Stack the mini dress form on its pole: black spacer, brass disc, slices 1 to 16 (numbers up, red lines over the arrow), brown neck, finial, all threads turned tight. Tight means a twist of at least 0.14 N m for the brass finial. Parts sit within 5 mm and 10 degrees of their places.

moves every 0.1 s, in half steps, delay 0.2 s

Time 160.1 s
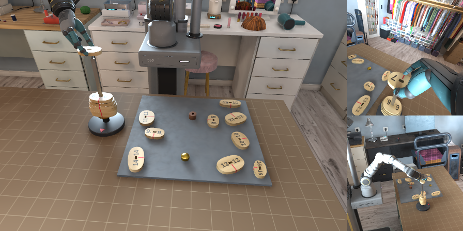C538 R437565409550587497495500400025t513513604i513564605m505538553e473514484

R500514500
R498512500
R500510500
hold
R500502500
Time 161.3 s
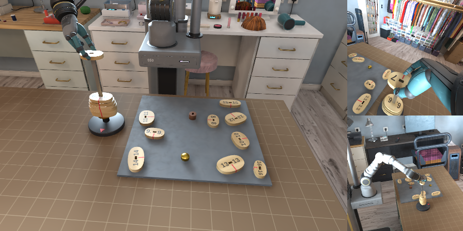C538 R437569410550587497495500400025t513513604i513564605m505538553e473514484

R500518500
R498524500e501510488
R498532500
R500550498
R500570500
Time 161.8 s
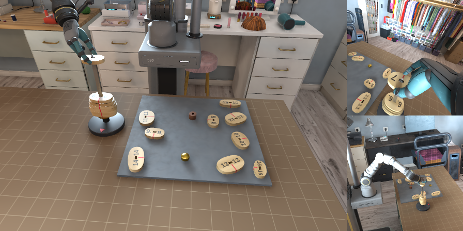C538 R437573410550587497495500400025t513513604i513564605m505538553e473515483

R500600500
R500624500
R498626500
R500610500e485544466
R500578500e491534474
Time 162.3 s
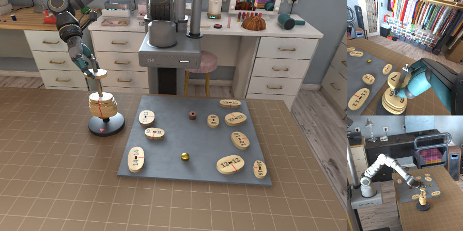C538 R437589410550587498495500400025t513513604i513564605m505538553e471521478

R500550500
R500530500
R500522500
hold
hold
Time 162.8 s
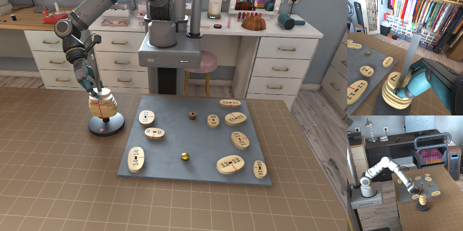C538 R437602410550587498495500400025t513513604i513564605m505538553e470525474

hold
hold
Rt501509499i501492499
R500494500t500499500i500499500
R500476500i500501500
R500452500t500499500i500501500
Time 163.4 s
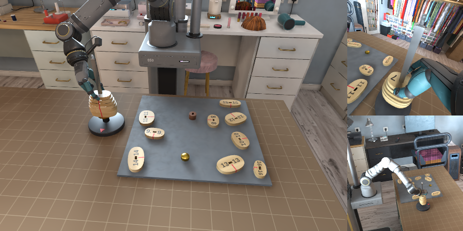C538 R437604410550587497495500400027t513512604i513565605m505538553e469526474

R498418500t500499500i500502500
R496390499t500498500i500503500
R496366499t500494500i500507500m500499503
R496354501t500496500i500506500m500500505e515458536
R500348502m500500505e517460536
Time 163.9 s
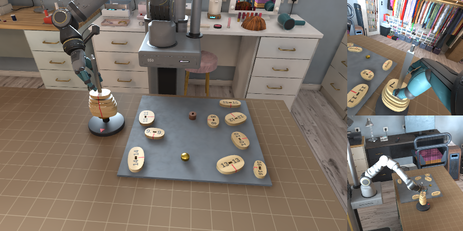C538 R437589410550587497495500400032t513509604i513569605m505538554e471520479

R508354502500504500500i500501500m500500505
R542386503500516500500m500499504
R576430506500532500500m500499503
R605484508500544498500
R616528510500550498500m500500501
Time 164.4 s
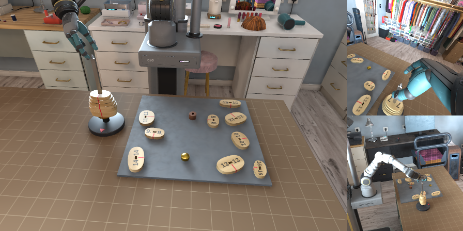C538 R441565410549587494489500401036t513506604i513573605m505537561e477510488

R616558512500550498500
R614574512500550500500
R614580512500550500500
R614582510502552500500
R612582510502552500500
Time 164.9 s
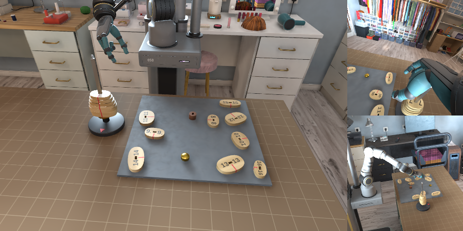C538 R460572411546586480460500408036t513506604i513573605m505536562e485502504

R612580510502552500500
R606578510500550502500e520504494
R602576511500548502500e527508477
R600574509500548502500
R604576510500550500500
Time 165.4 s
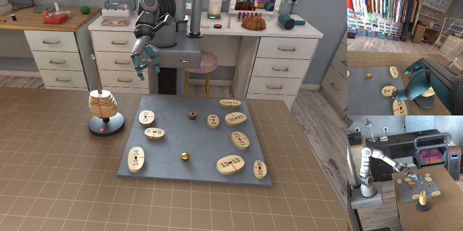C538 R483588412536586465430500428036t513506604i513573605m505536562e489500510

R609578509500552500500
R612580510500552500500
R612582510500552500500
R614582510500552500500
R614582510500552500500
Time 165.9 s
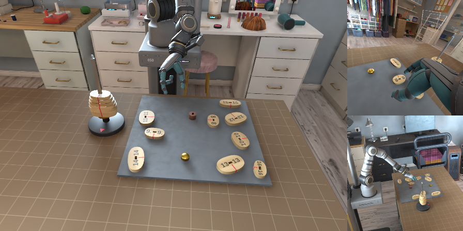C538 R503603413523586455411500455036t513506604i513573605m505536562e502506500

R614582510502552500500
R614582510502552500500
R612582510502550500500
R600574509500546500500
R584562508500538498500
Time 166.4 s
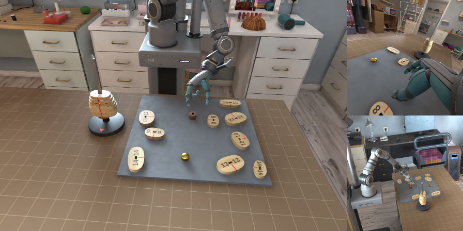C538 R525618414505586450401499488036t513506604i513573605m505536562e519522489

R558542506500526498500
R532524503500516498500
hold
hold
hold
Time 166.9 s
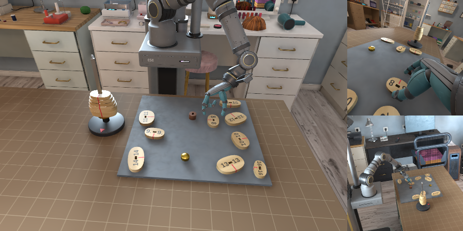C538 R536626416497587450400500506036t513506604i513573605m505536562e526535484

hold
R497512495t500501500i500499500
R498524491t500503500i500497500
R498534491t500509500i500492500m500500499
R497534493t500503500i500498500m500500501
R498526498t500498500i500502500m500500501
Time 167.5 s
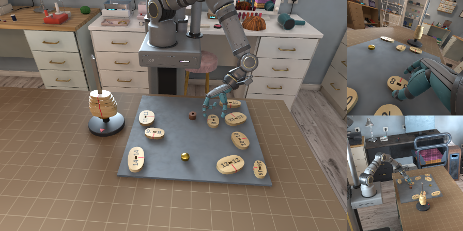C538 R536629415497587450400500507031t513509604i513569605m505537562e526538483

R498514498e508512502
hold
hold
hold
hold
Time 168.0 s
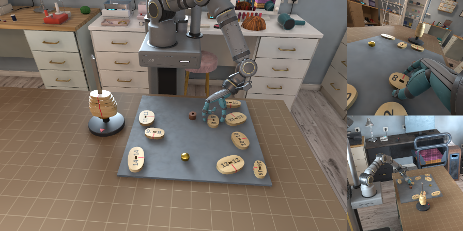C538 R536633414497587450400500507034t513508604i513571605m505536563e528540483

R498500500t500503500i500498500
R498502500t500509500i500492500
Rt500502500i500499500
R498502500t500507499i500494499m500500499
Rt500503500i500496500
R498496500t500504500i500495500
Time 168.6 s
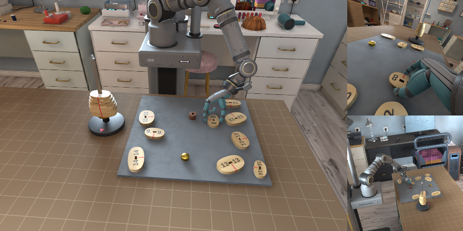C538 R536633414497587450400500506025t513514604i513566605m505537562e528540483

R498480500t500504500i500495500
R492460500500496500500t500511498i501489498m500500498
R466438497500484500500t501516497i502484497m500500497
R438424493500468498500
R406416488499448496500t501518497i502483497m500500497
R388414487502432492500
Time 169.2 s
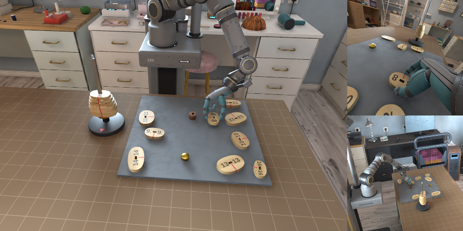C538 R534627414499587450400500503023t513515604i513564605m505537560e525533485

R380414489502418488500i501483496m500500497
R375414490507410485500
R375416490510404484500
R377418490512404484500m500500498
R381422493513408486500e377450539
